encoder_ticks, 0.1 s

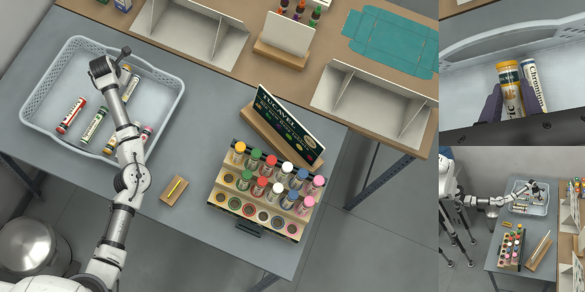R joints 7 80 -65 46 -131 82 48, 1003 148 928, 41 -6 -91, -23 -97 -4, 28. Torso joints 646. Base. Camera 193 -250 2494, 37 1 -93, 20 -98 7
2131,2963,1305,2570,559,2981,2591,28,646,0,0,2048

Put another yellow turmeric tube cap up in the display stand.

2253,2914,1369,2753,587,3021,2603,0,645,0,0,2048
